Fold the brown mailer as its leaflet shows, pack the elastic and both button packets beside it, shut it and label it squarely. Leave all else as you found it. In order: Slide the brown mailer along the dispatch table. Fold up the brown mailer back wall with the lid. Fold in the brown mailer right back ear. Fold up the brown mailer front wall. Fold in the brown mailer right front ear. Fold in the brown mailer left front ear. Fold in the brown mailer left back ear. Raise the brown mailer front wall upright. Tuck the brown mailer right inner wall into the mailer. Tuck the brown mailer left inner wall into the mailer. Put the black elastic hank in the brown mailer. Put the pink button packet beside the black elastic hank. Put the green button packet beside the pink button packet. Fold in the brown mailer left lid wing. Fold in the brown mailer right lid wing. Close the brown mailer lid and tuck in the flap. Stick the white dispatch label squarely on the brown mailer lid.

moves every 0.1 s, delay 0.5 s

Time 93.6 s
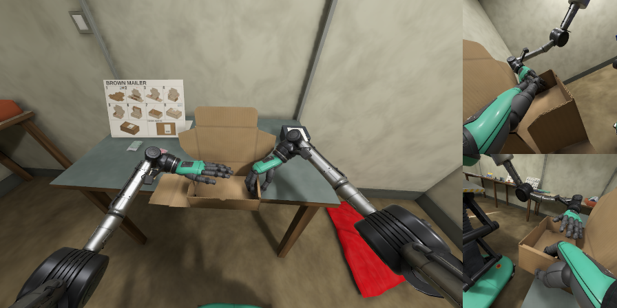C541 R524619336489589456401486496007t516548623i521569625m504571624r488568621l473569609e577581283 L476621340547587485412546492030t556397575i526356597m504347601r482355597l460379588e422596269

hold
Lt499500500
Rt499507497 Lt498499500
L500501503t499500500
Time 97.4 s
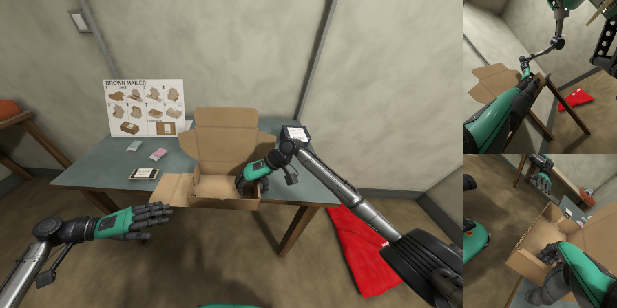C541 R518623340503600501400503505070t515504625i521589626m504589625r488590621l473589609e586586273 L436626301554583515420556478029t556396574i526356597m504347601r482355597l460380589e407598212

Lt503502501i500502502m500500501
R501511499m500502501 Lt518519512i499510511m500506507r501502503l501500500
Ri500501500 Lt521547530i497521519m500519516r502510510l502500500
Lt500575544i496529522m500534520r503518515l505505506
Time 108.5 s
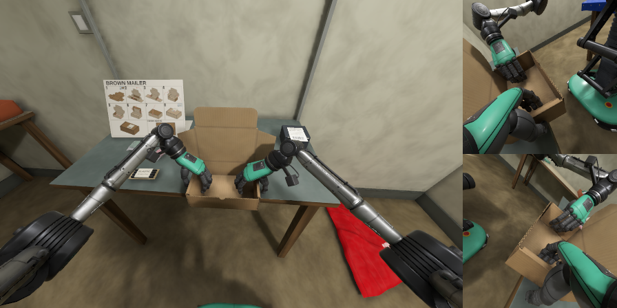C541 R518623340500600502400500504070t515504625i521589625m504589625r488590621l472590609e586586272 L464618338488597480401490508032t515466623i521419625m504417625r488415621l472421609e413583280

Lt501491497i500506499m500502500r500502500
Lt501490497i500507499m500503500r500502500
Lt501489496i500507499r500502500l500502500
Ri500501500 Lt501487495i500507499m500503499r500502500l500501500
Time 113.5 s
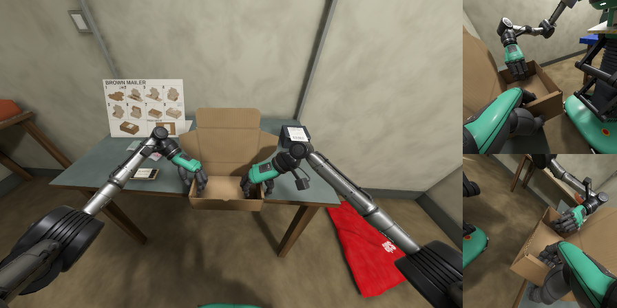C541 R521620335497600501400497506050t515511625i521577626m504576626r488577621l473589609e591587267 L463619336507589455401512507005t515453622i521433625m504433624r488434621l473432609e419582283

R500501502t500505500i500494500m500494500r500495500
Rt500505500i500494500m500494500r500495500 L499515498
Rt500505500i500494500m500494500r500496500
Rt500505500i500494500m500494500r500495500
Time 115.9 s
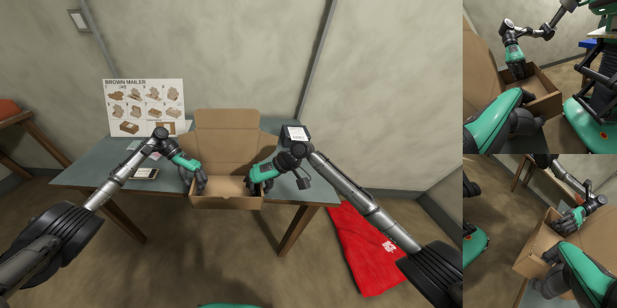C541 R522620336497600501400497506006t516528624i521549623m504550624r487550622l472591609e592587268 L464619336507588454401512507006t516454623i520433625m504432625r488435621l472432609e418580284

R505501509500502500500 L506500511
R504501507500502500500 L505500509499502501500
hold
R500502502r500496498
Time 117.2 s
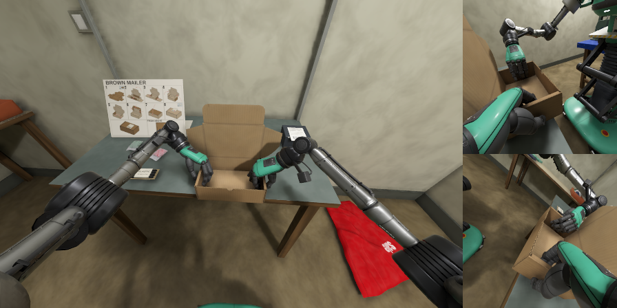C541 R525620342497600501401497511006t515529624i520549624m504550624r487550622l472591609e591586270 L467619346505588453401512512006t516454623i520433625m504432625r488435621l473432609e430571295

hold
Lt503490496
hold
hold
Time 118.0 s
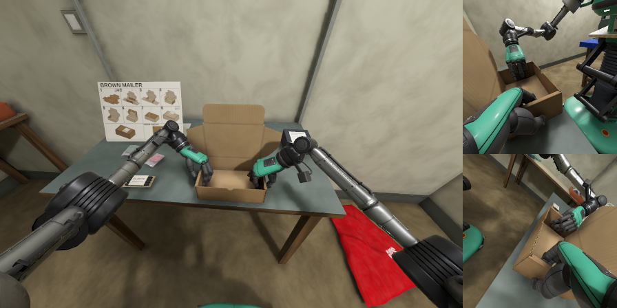C541 R525620342497600501401497511006t515529624i520549624m504550624r487550622l472591609e591586270 L467619345505588453401512512006t516454623i520433625m504432625r488435621l473432609e430571295

Rt500498500i500502500m500502500r500502500l500502499 Lt500502500i500498500m500497500r500497500l500497500
Rt500498500i500503500m500503500r500503500l500503499 Lt500502500i500498500m500497500r500497500l500497500
Rt500495500i500507501m500507501r500507500l500505498 Lt500506500i500495500m500495500r500495500l500495500
Rt500491500i500517501m500517501r499517499l501506498 Lt499519501i500490500m500490501r500490500l500490500
Rt500486500i500521501m500520501r499521501l501508496 Lt499526501i500485500m500485501r500487501l500486500
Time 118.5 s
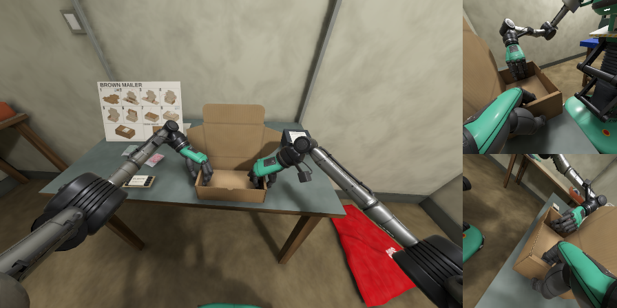C541 R525620342497600501401497511008t515527624i520550624m504551624r487551622l472591609e591586270 L467619346506588453401512512008t516455624i520432625m504432625r488435621l473432609e430571294

Rt500491500i501517501m500517500r500514500 Lt499527500i500483500m500483500r500485501l500485500
Rt500496500i501510500m500509500l500505498 Lt500523500i500483500m500483500r500483500l500487498
Rt500502500i501504500r501505499l501500500 Li500490500m500490500l501493499
Rt500504500l500499501 Li500497500m500497500r500495499l500497499
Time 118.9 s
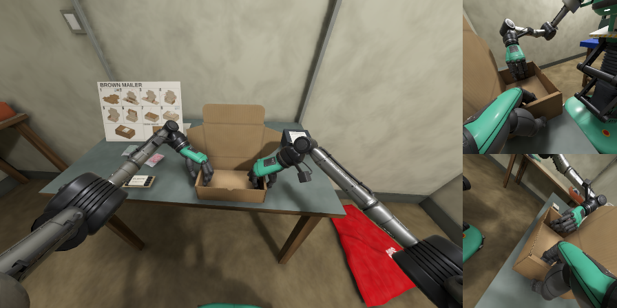C541 R525620342497600501401497511017t515524624i520556624m504556624r487556622l471594608e591586270 L467619345506588453401512512017t516460624i521427625m504427625r488430621l472427609e430571294

Rt500503500l500499501 Li500503500m500502500r500501500l500499500
Rl500499500 Li500504500m500503500r500503500
Rl500498501 Li500504500m500504500
Rl500498501 Li500503500m500504500
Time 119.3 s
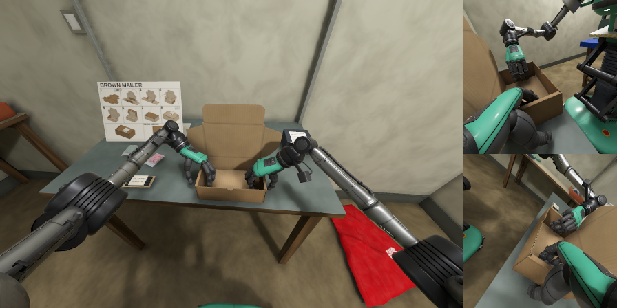C541 R525620342497600501401497511047t515513624i521576625m504576625r487573622l472602604e591586270 L467619345506588453401512512070t515491625i521406626m504406626r488410622l472409609e430571294

Rl500499501
Rl500498501
Rl500497501
Rl500496501
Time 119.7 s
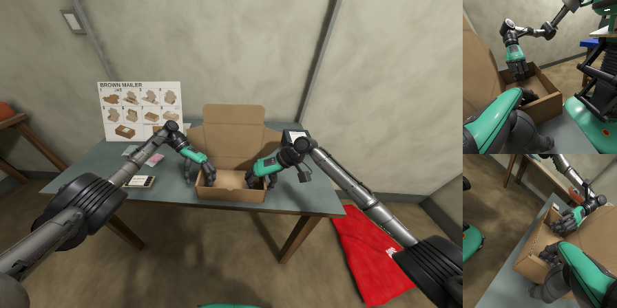C541 R525620342497600501401497511045t515517624i521576625m504576625r487577622l472597606e591586270 L467619345505588453401512512073t515496624i521408626m504407626r488409622l472408608e430571294

Rl500496501
Rl500497501 L500500500500500500500
R502498500500499501500l500497501 L501499499506499500500
R504496501500498503500l500496501 L502499498513497499500
R505495501500497504500 L503498496517496499500
R505494500500497504500l500497500 L503497495519495498500
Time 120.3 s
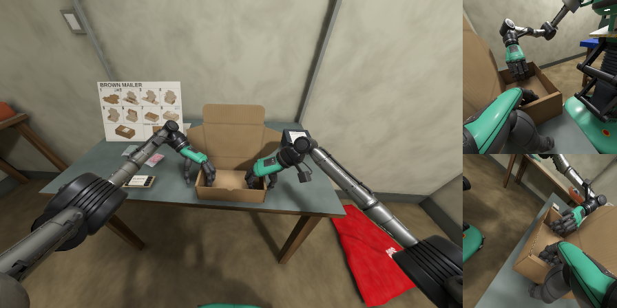C541 R525620342497600501401497511045t515517624i521576625m504576625r487577622l472591608e591586270 L467619345505588453401512512070t515496624i521410626m504410626r488410621l472408608e430571294

R505485500l500497500 L504497496519495498500
R504473501500500501500l500497500 L504496496519495498500
R506461500500504501500l500495500 L503488497516496499500
R510456498500508501500 L501478497511496499500
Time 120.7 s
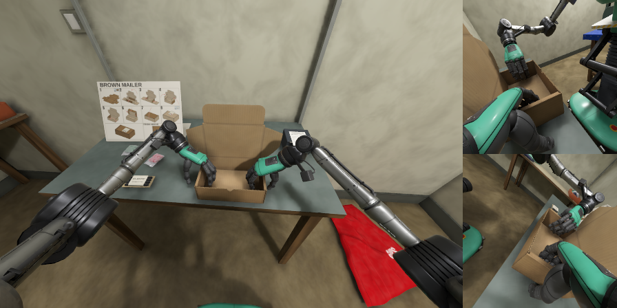C541 R527619342493600501401493509045t515517624i521576625m504576625r487577622l472587609e591585269 L468619345507594467401511510070t515496624i521410626m504410626r488410621l473408608e421577288

R520462491500509502500 L498465499506494499500
R530473483500508502500 L493456499502492499500
R538484473500505502500 L483455498501487499500
R541489467 L473461495501483498500
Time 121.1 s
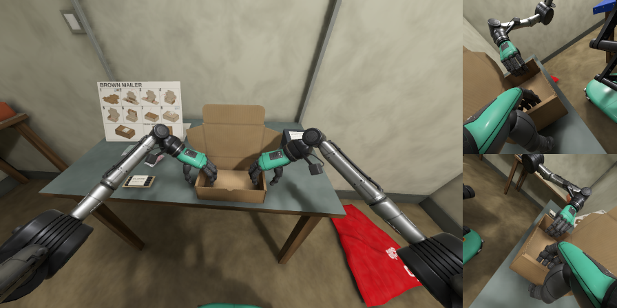C541 R529609342490600501401490509045t515517624i521576625m504576625r487577622l472582609e593583270 L470616344509599494401510506070t515496624i521410626m504410626r488410621l473408608e411583278

R541492463 L467468492502481497500
R541492463 L465472491502481498500
R542492464499500501500 L465478491502480499500
R541493466 L465484493502480499500
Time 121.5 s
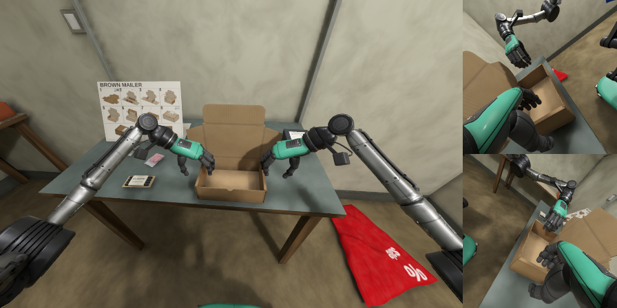C541 R540596336488599503403487520045t515517624i521576625m504576625r487577622l472580609e603580262 L466600344511599501401511495070t515496624i521410626m504410626r488410621l473408608e405580275

R527496477 L465490496501480499500
R510498490 L465494498500480498500
R501500499 L464500500500480498500
L464504500499481499500
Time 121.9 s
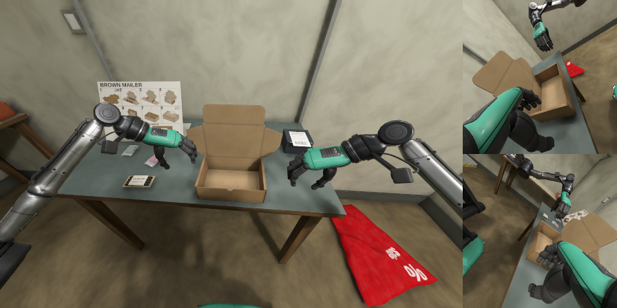C541 R557592322487599504403486521045t515517624i521576625m504576625r487577622l472580609e616575245 L453588341512599508406514468070t515496624i521410626m504410626r488410621l473408608e393577264

L465508500498481500500
L466510500498480500500
L467513500498480500500
L468514499497481500500
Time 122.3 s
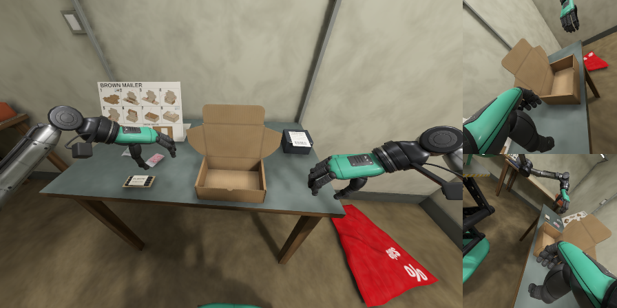C541 R564591316486599503403486521045t515517624i521576625m504576625r487577622l472580609e620571237 L439585340511599513419517443070t515496624i521410626m504410626r488410621l473408608e384573251

L479511499498488500500
L492505499499495500500
L499500500
hold
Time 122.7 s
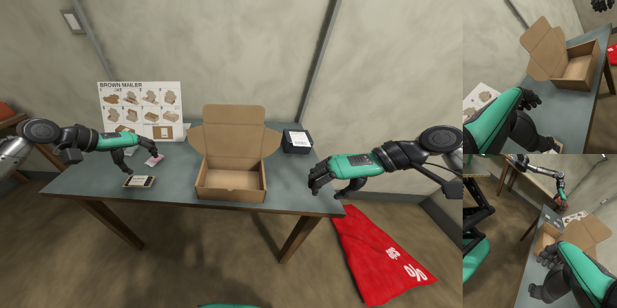C541 R564591316486599503403486521045t515517624i521576625m504576625r487577622l472580609e620571237 L425589340509599513439516423070t515496624i521410626m504410626r488410621l473408608e381572241

hold
hold
R500500499 L500500499
R500499498 L500499498
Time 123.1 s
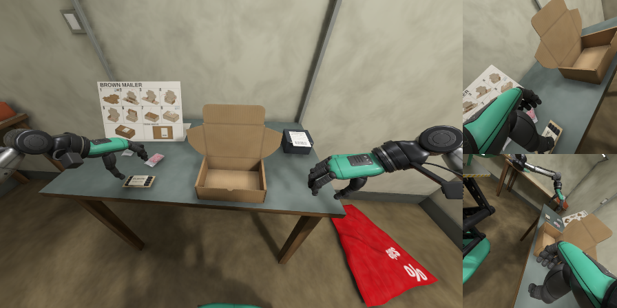C541 R564591316486599503403486521045t515517624i521576625m504576625r487577622l472580609e620571237 L419592340508599512448515416070t515496624i521410626m504410626r488410621l473408608e381573238

hold
hold
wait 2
B504502499
B512507496
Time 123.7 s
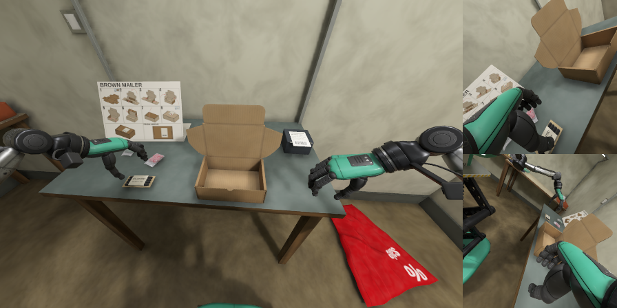C541 R564591315486599503403486521045t515517624i521576625m504576625r487577622l472580609e620570237 L419592339508599512447514416070t515496624i521410626m504410626r488410621l473408608e381573238

L500501501 B522513493
B529517491
B533518490
B531517491
B524513493
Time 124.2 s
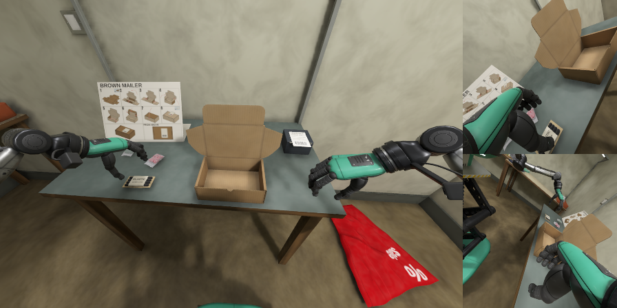C541 R564591316486599503403486521045t515517624i521576625m504576625r487577622l472580609e620571238 L419591340507599513447515416070t515496624i521410626m504410626r488410621l473408608e380573239

B514508496
hold
hold
hold
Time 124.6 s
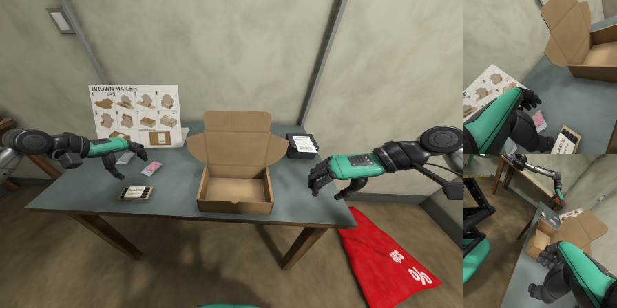C541 R564591315486599503403486521045t515517624i521576625m504576625r487577622l472580609e621570236 L419592339508599512447514416070t515496624i521410626m504410626r488410621l473408608e381573237

hold
hold
hold
hold
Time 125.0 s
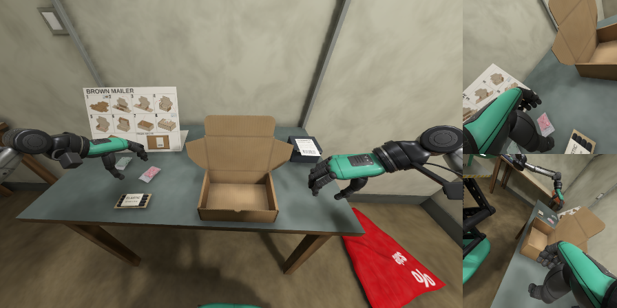C541 R564591315486599503403486521045t515517624i521576625m504576625r487577622l472580609e620571237 L419592339508599512447514416070t515496624i521410626m504410626r488410621l473408608e381573238

hold
L498508496499494501500t500506500i500494500m500494500r500494500l500496498
L495516492497487501500
L493520490496484501500
